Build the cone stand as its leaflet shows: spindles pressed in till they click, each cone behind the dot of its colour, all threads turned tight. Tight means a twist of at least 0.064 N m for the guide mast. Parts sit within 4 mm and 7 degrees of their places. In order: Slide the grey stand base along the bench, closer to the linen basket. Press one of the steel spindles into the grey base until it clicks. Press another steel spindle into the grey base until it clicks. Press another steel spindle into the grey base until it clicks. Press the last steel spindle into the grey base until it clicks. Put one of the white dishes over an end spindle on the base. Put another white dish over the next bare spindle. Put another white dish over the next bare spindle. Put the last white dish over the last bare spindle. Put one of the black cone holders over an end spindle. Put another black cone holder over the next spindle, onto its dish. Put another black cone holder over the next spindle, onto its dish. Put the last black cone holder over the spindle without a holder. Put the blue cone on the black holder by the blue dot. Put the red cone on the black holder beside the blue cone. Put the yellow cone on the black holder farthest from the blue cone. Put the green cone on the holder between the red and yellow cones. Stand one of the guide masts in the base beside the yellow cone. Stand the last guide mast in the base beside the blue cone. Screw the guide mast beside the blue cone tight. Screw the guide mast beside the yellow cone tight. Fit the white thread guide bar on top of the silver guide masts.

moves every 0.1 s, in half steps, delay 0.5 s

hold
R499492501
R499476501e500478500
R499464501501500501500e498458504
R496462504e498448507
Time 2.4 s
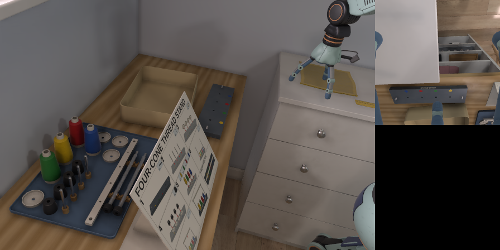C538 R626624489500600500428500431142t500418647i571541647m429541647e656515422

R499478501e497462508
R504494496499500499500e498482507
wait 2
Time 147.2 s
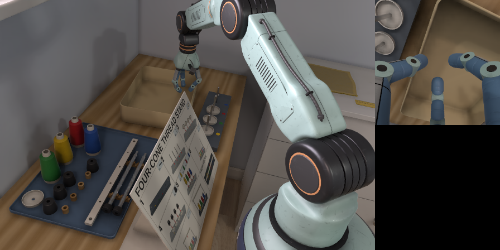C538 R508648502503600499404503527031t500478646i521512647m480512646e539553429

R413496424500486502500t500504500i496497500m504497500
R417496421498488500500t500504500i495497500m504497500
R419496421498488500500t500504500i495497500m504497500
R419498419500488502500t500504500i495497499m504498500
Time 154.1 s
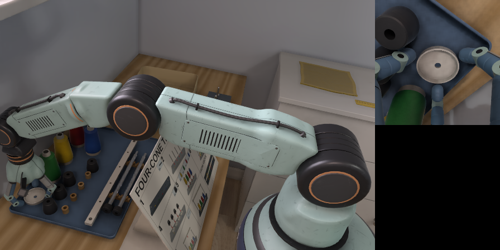C538 R407682392501600502401500517063t500460646i534520646m466520646e485585374

Rt500505500i496498500m504498500
Rt500505500m504497500
Rt500499500i496498500m499500500
Rt500502499i496498499m503498499
Rt500506498i492495498m507495498
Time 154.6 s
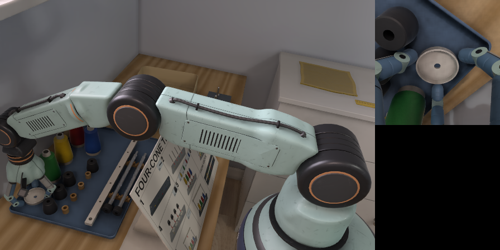C538 R407682392500600501401500517059t500464647i534519646m468519646e485585374

Rt500510497i488493496m512493496
Ri488493497
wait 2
R500480500
R500456500
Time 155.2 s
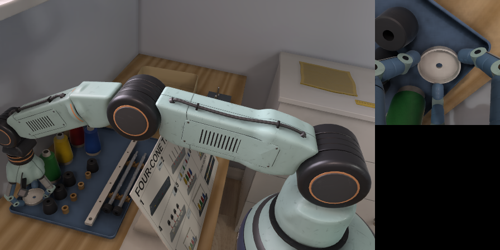C538 R407682392500600501401500517053t500467646i533519646m471517646e485585374

R500426500
R500406500
R503394504500502500500
R510396508
R527410528500504500500
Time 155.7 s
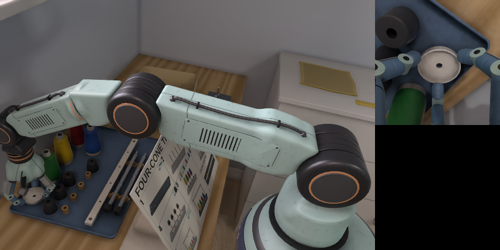C538 R407680392501600502402500517053t500467646i532518646m471517646e485584374

R549430548500508498500
R566448565500510498500
R576464574500512500500
R581478577500514500500
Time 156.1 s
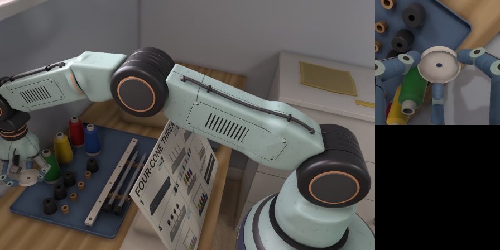C538 R408659393500600502402500518053t500467646i532518646m471517646e487570374

R581486579500516498500
R581490579500516498500
R581492581500516498500
R581492579500516498500
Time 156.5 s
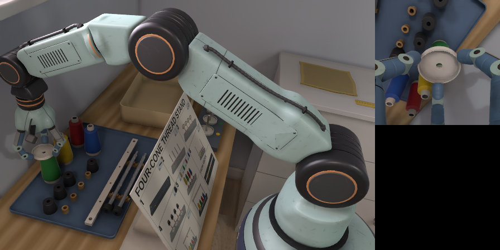C538 R419645404500600502403500524053t500467646i532518646m471517646e495553378

R581492579500516498500
R583492581502516500500
R581492581502516500500
R581494579500518498500
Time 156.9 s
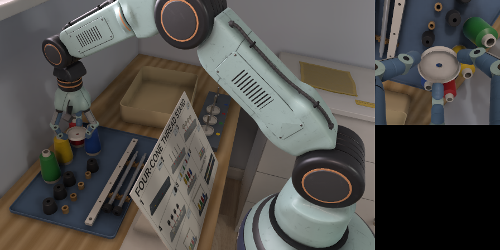C538 R437642421500600501406500535053t500467646i532518646m471517646e505541385

R581494579500518498500
R583494581502518500500
R581494579502516500500
R581492579500518498500
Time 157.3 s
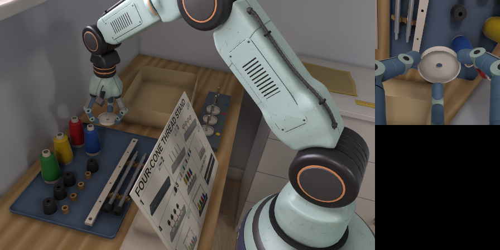C538 R455640439500600501411499546053t500467646i532518646m471517646e514535393

R581492581500518498500
R581494581502518500500
R581494577502516500500
R581494577502516500500
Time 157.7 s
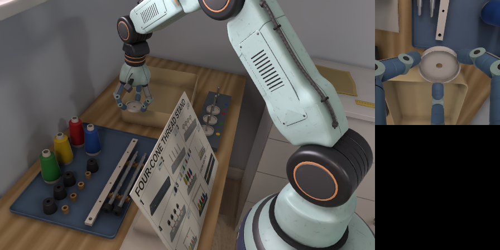C538 R473639457500600501418499558053t500467646i532518646m471517646e523532401

R581494581500516498500
R581494581500516498500
R581494581502516500500
R581494579502516500500
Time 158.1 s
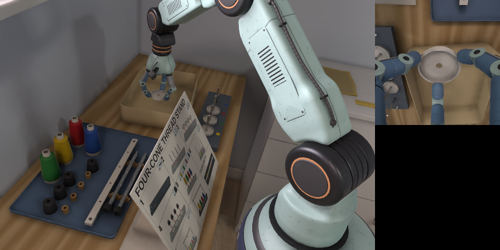C538 R491637474501600501427500568053t500467646i532518646m471517646e531533409

R583492579502514500500
R583494581502514500500
R581494579500514500500
R581494579500514500500
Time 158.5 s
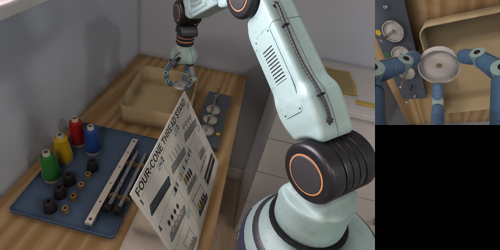C538 R509636492501600501436500577052t500467646i532518646m471517646e539537418

R581494581502512500500
R576500576502510498500
R566508565502508498500
R545520545502506500500
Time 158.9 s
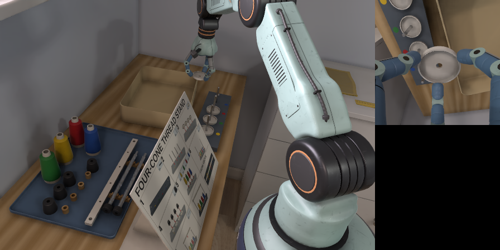C538 R527634510501600501445500583052t500467646i532518646m471517646e548544428

R525526526
R510518512
hold
hold
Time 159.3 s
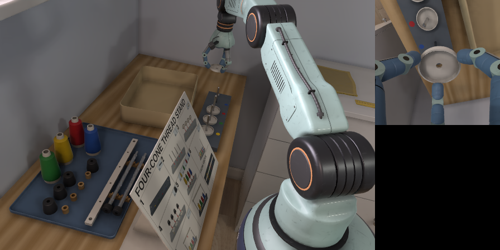C538 R544634526501600500452500588052t500467646i532518646m471517646e557561439

hold
R498522498
R497546496
R498562498502500498500
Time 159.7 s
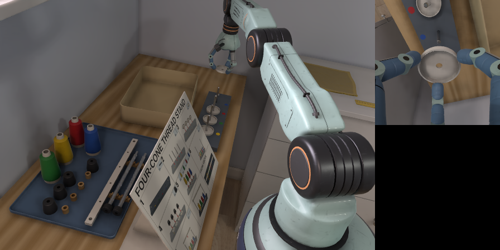C538 R549638531501600501454500589052t500467646i532518646m471517646e561577445

R498566498
R500560500
R500546500
R500532500
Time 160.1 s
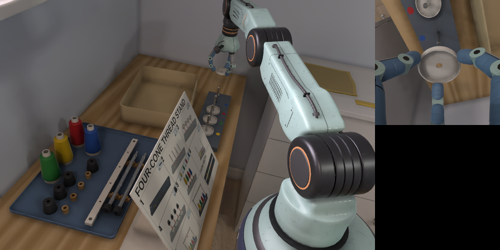C538 R549641531501600501454500589052t500467646i532518646m471517646e561577445

R500524500
hold
R498504502
hold
